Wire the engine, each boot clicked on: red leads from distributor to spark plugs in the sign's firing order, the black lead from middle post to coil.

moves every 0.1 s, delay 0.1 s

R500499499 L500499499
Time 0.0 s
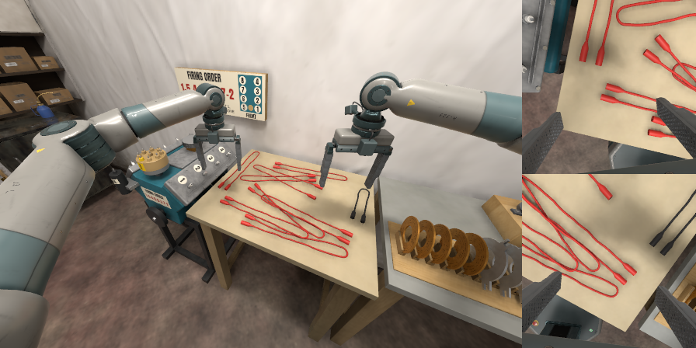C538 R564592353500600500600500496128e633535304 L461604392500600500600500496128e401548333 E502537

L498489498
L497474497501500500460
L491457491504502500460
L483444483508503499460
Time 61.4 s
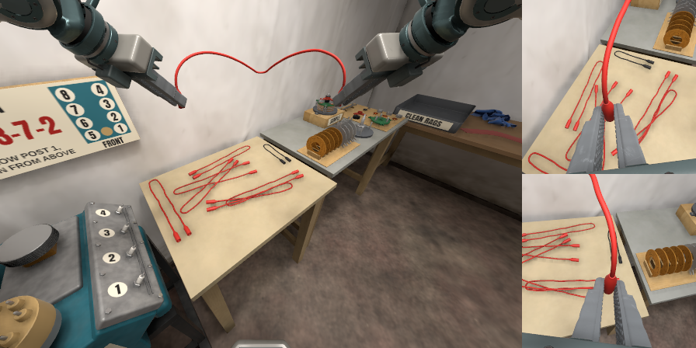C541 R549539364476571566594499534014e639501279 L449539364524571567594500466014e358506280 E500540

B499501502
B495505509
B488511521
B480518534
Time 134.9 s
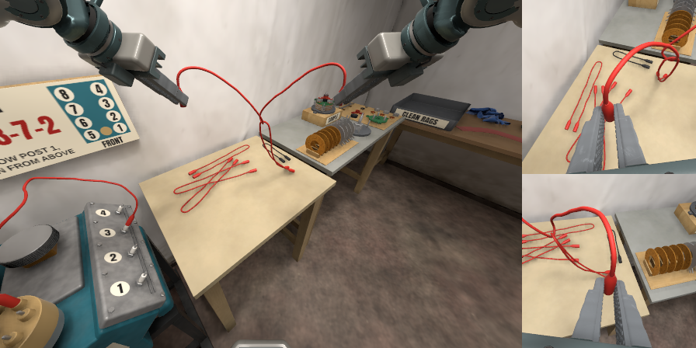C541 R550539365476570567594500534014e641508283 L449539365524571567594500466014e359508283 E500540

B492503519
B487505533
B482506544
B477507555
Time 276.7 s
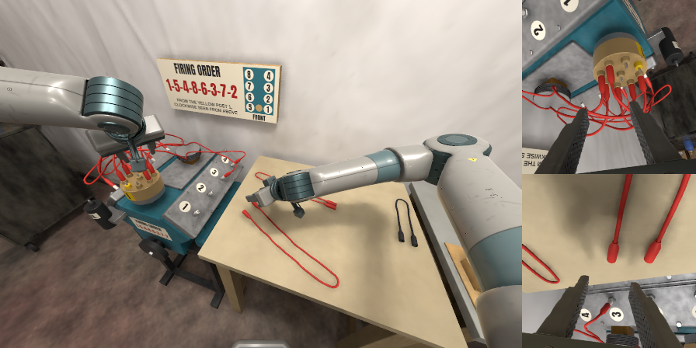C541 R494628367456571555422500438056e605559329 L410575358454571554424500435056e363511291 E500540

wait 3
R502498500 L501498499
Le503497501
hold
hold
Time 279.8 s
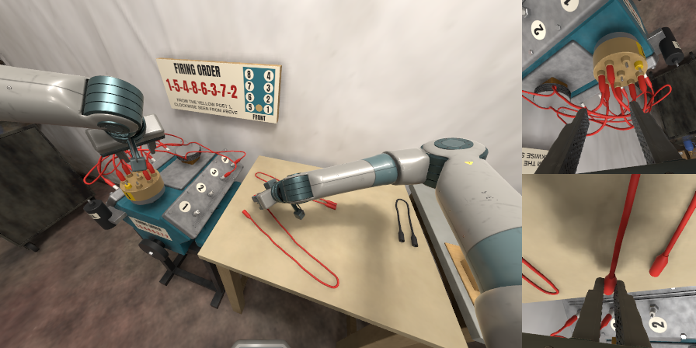C541 R497630370458574553422500438014e609555327 L410575358454571554424500435056e364510291 E500540

R563477533497500498500 L517504498
R567484535498500498500 L534509498
R566488535498500498500 L554515496
R562491533 L568519496e564489552
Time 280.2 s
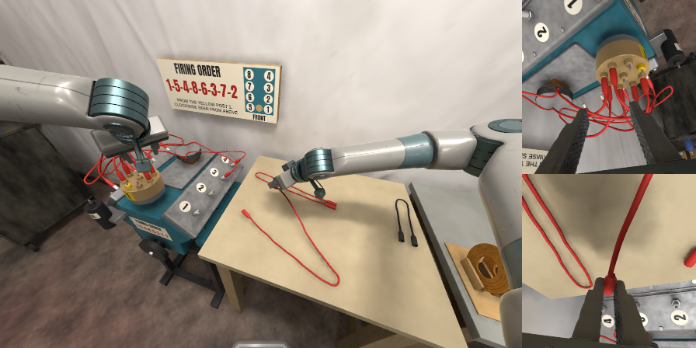C541 R516622380460576550422500437014e622545319 L416577358454571554424500435056e370509298 E500540

R554492529499501499500 L577523495e576491556
R544494523499501499500 L581524495e584495555
R529495515 L583525494500500500500e589499552
L583525493e596493542
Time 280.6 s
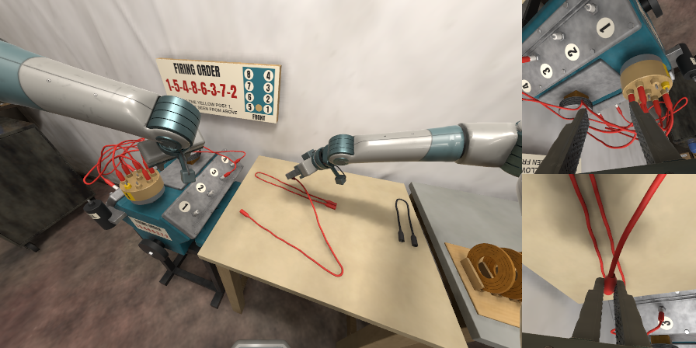C541 R532620389461578549422500438014e628541313 L439583357454571554424500435056e394506314 E500540

L583526493e598495534
L581528494e596503529
L578534494
L572543495
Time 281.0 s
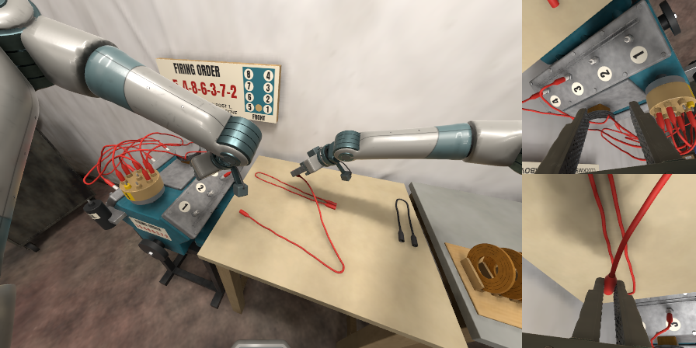C541 R534620390461578549422500438014e628541312 L464592355453570554424499435056e424506325 E500540

L559555495
L545565496
R499499499 L529567497
L516564498
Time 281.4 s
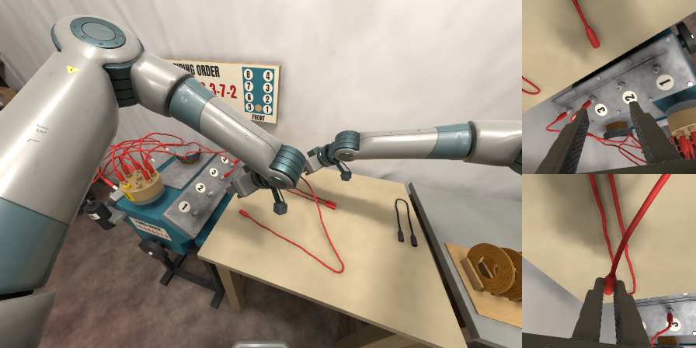C541 R534620390461578549422500438014e628541312 L483609354453570553424499435056e444520332 E500540

L507553498
L502543498e514532507
L500527498
L500514498
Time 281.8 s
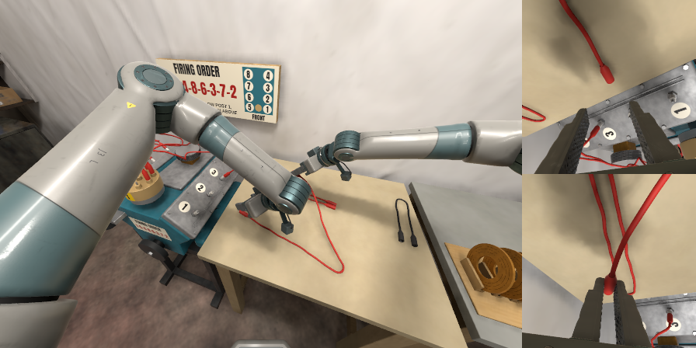C541 R534620390461578549422500438014e628541312 L486626354454570554424500435056e449531335 E500540

hold
hold
hold
hold
hold
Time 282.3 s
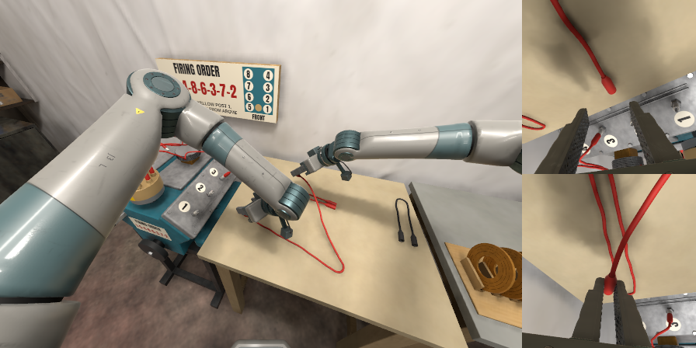C541 R534620390461578549422500438014e628541312 L486628354454571554424500435056e450531335 E500540

R498499498 L498499499
R497499498
hold
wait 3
L496505501500494500469
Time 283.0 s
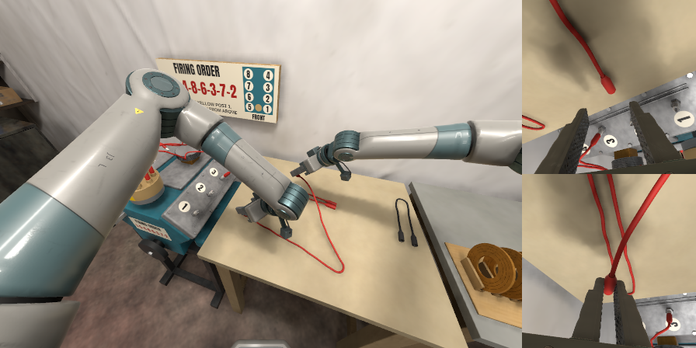C541 R534620390461578549422500438014e628541312 L485628354454571554424500435056e449531335 E500540

L494510502500489500500
L492515503500484499500
L491518504500482499500
L490522504500486499500
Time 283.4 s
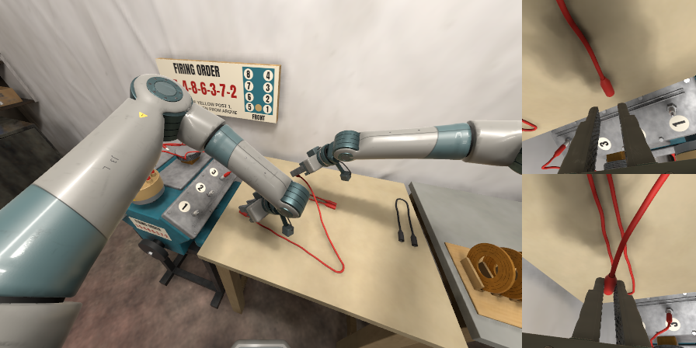C541 R534620390461578549422500438014e628541312 L484630354450571549430500429025e450534336 E500540

R499499499 L491525504
L493525503
L495521501
L498515500
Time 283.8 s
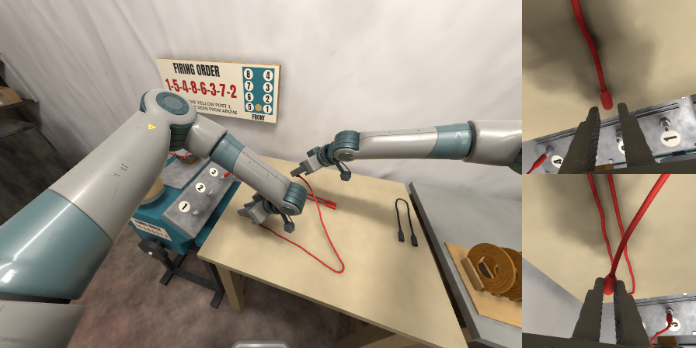C541 R534620390461578549422500438014e628541312 L482639356444571543439500421025e450542337 E500540

L499509499
hold
L499501499500500500475
hold
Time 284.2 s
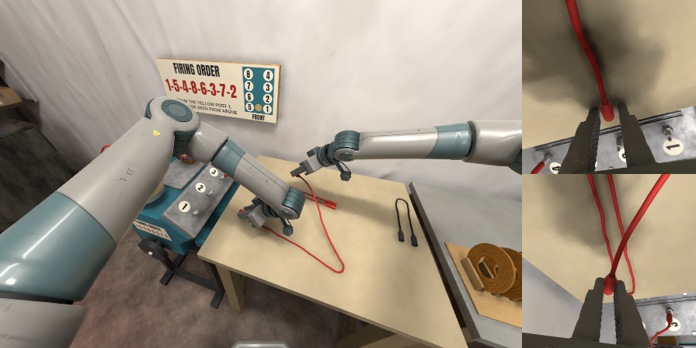C541 R534620390461578549422500438014e628541313 L481641356444571543439500421025e451544337 E500540

hold
hold
R500498499499501500500 L499500500
R502490498497508498500 L499491499499499498500
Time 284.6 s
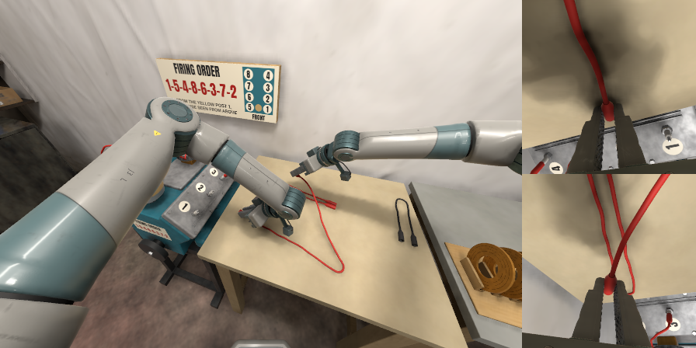C541 R534620390461578549421500438014e628541313 L481641356444571543439500421014e451544337 E500540

R504480496494516496500 L499480499498498497500
R506469494490527494500 L498467498495495493500
R508460491487534493500 L497458496493492489500
R510455489484539493500 L497453495490488483500e453467495
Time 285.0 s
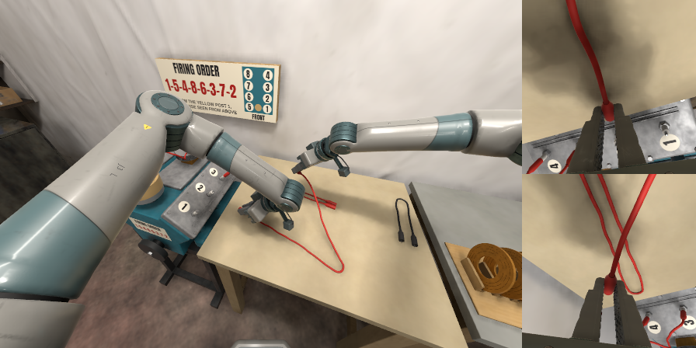C541 R536613389476584549410499457014e623534314 L481634356447576538443500418014e445538337 E500540

R510453488483541494500 L497452494488486479500
R510452487482543496500e459456511 L499452495487484476500
R509452486482543498500e461460509 L499454495487483475500
R508452485482543501500e465465506 L499456495488483474500
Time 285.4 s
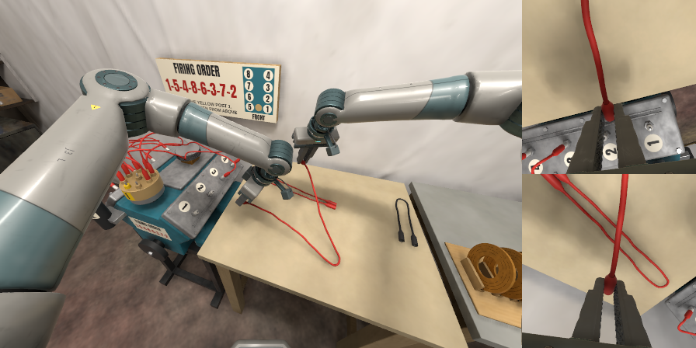C541 R540599386499592538400499501014e612520318 L481620354462590519457501410014e427529334 E500540

R506451484482543503500e468471505 L499457496490482474500
R505451484482542505500e473476503 L498457496491482474500
R503451484483542507500e477479501 L497457498493481474500
R503453484484542509500e484483499 L495456499494479474500
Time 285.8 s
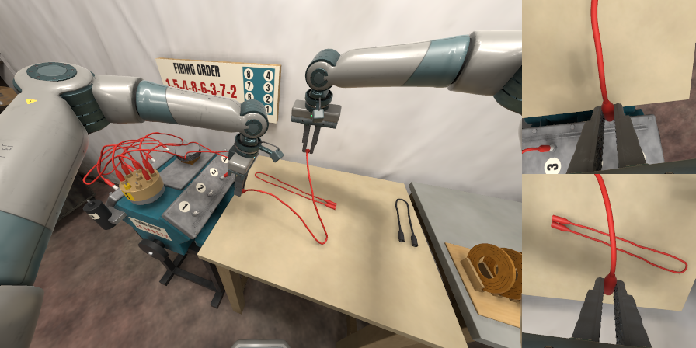C541 R542586382508598520409499540014e606513318 L481608353483598506473501404014e413527331 E500540

R502454484485542510500e489486498 L493455500496478475500
R502456485486542512500e497490496 L491454501498477476500
R502459485488542514500e504491493 L489454502499476478500
R502463485490542515500e513493489 L487454503500475479500
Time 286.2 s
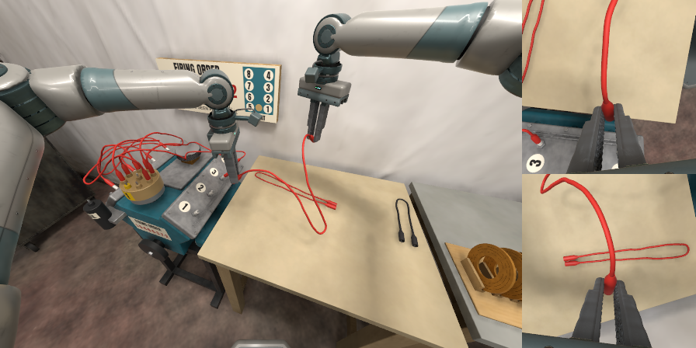C541 R543571377500600500440500580014e603507316 L478593354512599501500501400014e391526322 E500540

R502465486492542516500e520494485 L486454504502474480500
R502468486494542517500e526495482 L483453505503473481500
R502470487495543518500e532497478 L481454506504472483500
R502473487497543518500e537498473 L479454507505471485500
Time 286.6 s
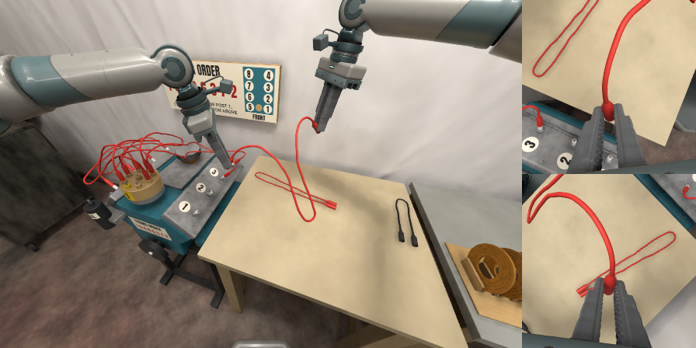C541 R543560373481598498482499598014e611504310 L473579356531595510528501404014e377525312 E500540

R503475488499543519500e541498468 L477454507506470486500
R504476488502542519500e543498463 L476455508507470487500
R505476489504542518500e542497459 L475454508508470487500
R505475490506542518500e539495457 L474454508509471488500
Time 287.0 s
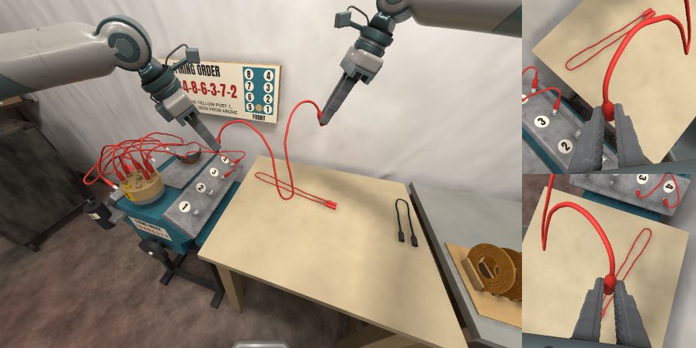C541 R544554370466593509523499597014e621503302 L467567358538589525554501416014e368522304 E500540

R506475491507542517500e535493455 L473454509509471489500
R507475491509542516500e529489454 L472454509510471490500
R509476492511542515500e523486454 L473455509511471491500
R509476492512540513500e516483457 L474458508511473493500
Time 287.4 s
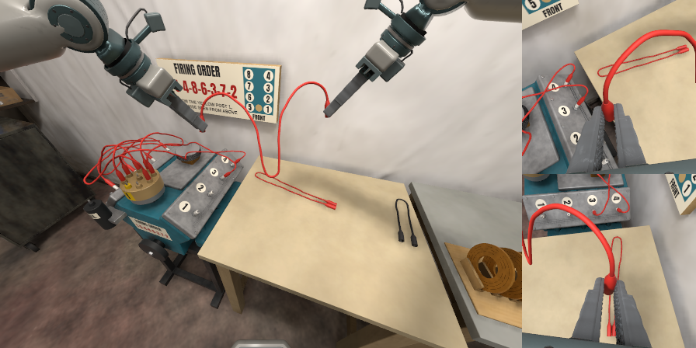C541 R546546368460584538568499574014e634500284 L457551362536580548580500440014e360518292 E500540

R510477492513538511500e511487467 L477463507510476494500
R509479492512533509500e506490477 L479468506509479495500
R508483494510527507500e503494486 L482474505507483496500
R505488496507518505500e500496494 L488482503505488498500
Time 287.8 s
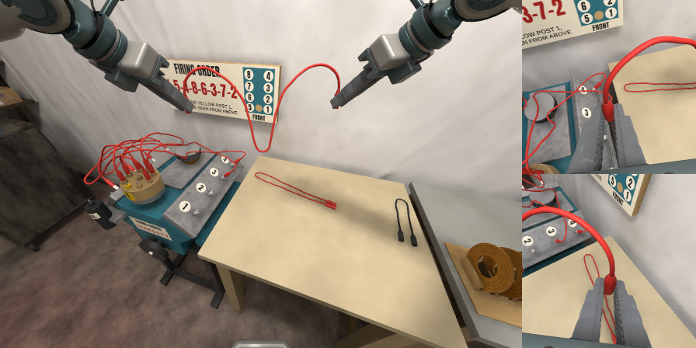C541 R549540366471573561590500543014e638496275 L451540365527572564592500461014e358514287 E500540

L494490501
hold
hold
L500499499
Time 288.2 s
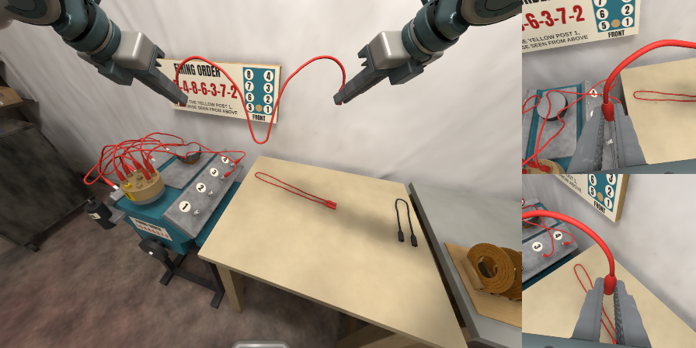C541 R550538366474571566593500536014e638495274 L449538365523571567594500467014e359513287 E500540

hold
hold
hold
R501499499
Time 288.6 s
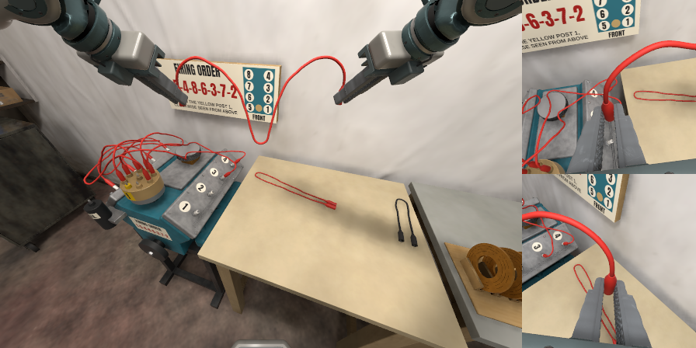C541 R550538366474571566593500536014e638496274 L449538365523571567594500467014e359513287 E500540

R501500498500501500500
hold
hold
hold
R500499499
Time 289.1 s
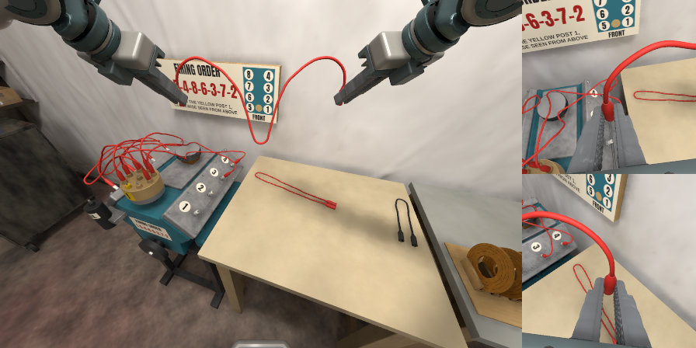C541 R550538366475571566594500535014e638495274 L449538365523571567594500467014e359513287 E500540

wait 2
B500502499
B498507497
B496515494
B494523492
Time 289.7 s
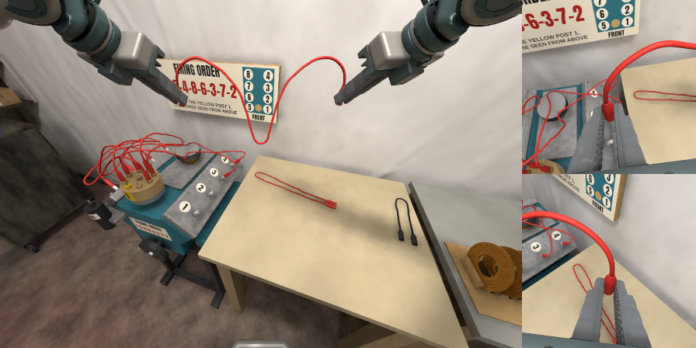C541 R550539366475571566594501535014e637495274 L449538365523571567594501467014e358513286 E500540

R496497497 L496499497501500499500 B493531489
R496498498500500499500 B491539486
B490546483
B489551480
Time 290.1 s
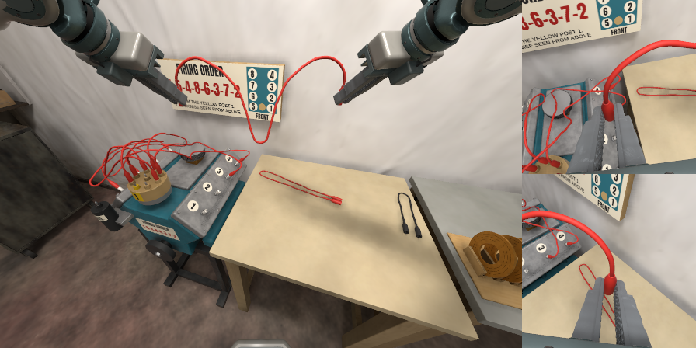C541 R550538366475571566594500535014e637495274 L449538365523570567594500467014e358513286 E500540

B488556478
B487561477
B486566476
B485569474
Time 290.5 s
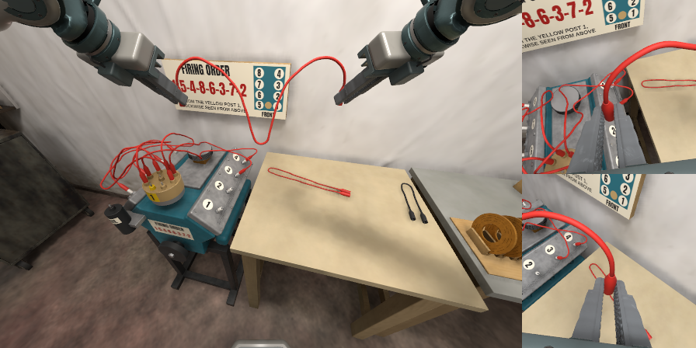C541 R550538366475571566594500535014e637495274 L449538365523570567594500467014e358513286 E500540

B484571473
B484572473
B485572473
B485572473
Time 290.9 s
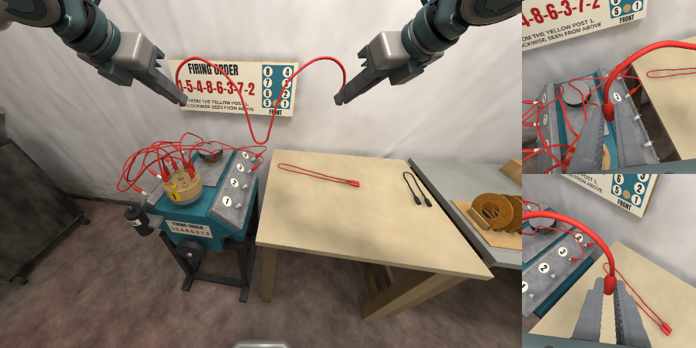C541 R550538366475571566594500535014e638495274 L449538365524570567594500467014e358513287 E500540

B485570473
B485568474
B486564476
B487560478
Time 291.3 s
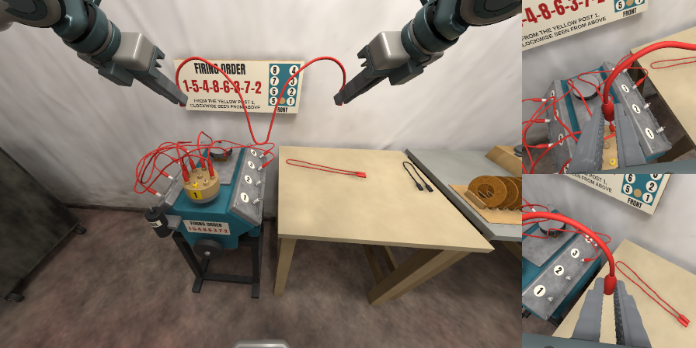C541 R550538366475571566594500535014e638495274 L449538365524570567594500467014e359513287 E500540

B488555479
B489549481
B490543484
B492536487
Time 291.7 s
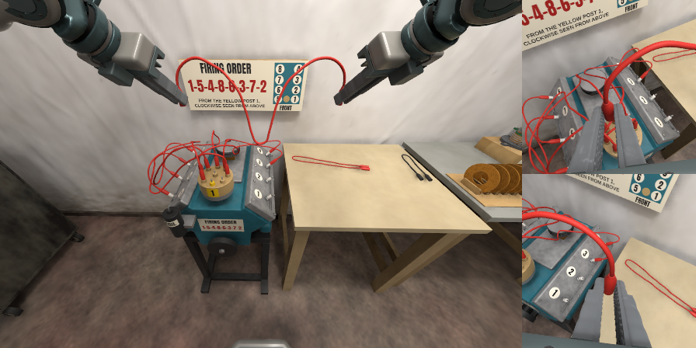C541 R550538366476571566594500535014e640495275 L449538365524570567594500467014e361513286 E500540

B494529489
R502499499 B495520492
B497512495
hold
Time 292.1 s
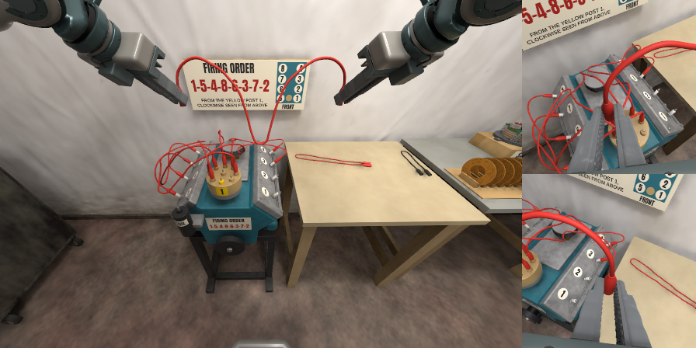C541 R551538366476571566594500535014e638495274 L449538365524570567594500466014e359513287 E500540

hold
hold
hold
hold
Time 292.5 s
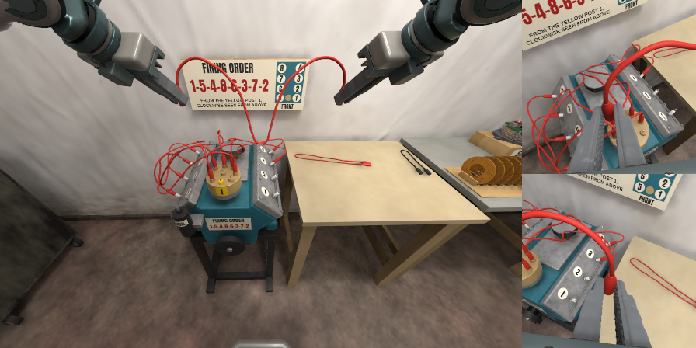C541 R550538366475571566594500535014e637495274 L449538365523570567594500467014e358513286 E500540

hold
hold
hold
hold
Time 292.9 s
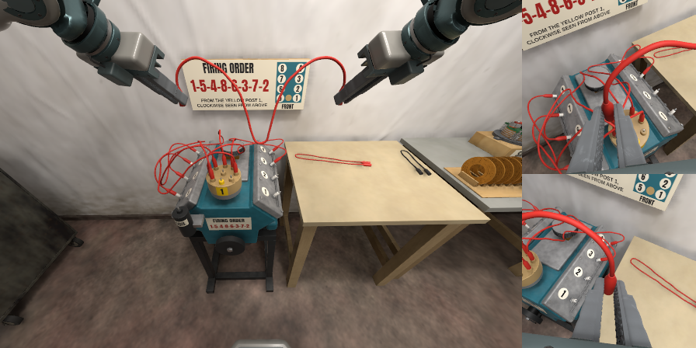C541 R550538366475571566594500535014e637495274 L449538365524570567594500467014e358513286 E500540

hold
hold
R498509508498504501500 L508513498500505500500
R496520517495509502500 L516529497501511499500
R493533530492514503500 L526548497501518499500
